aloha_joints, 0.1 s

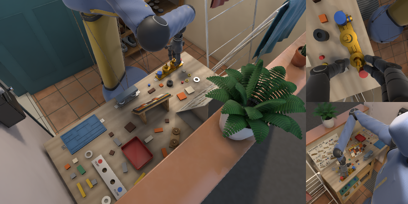R joints 85 41 -113 127 -70 -18 46, 519 -172 82, -2 2 -100, -61 79 2, 39, tips 0 -31 177, 15 29 178, -15 30 178. Torso joints 811. Base. Camera 721 -1112 1009, -19 51 -84, 93 36 1
[1.488, 0.714, -1.977, 2.220, -1.220, -0.309, 0.807, 0.25, 0.000, -0.031, 0.177, 0.015, 0.029, 0.178, -0.015, 0.030, 0.178, 0.811, 0.000, 0.000, 0.000]

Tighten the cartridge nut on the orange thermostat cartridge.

[1.509, 0.698, -2.004, 2.215, -1.208, -0.297, 0.384, 0.25, 0.000, -0.031, 0.176, 0.015, 0.029, 0.178, -0.015, 0.029, 0.178, 0.810, 0.000, 0.000, 0.000]
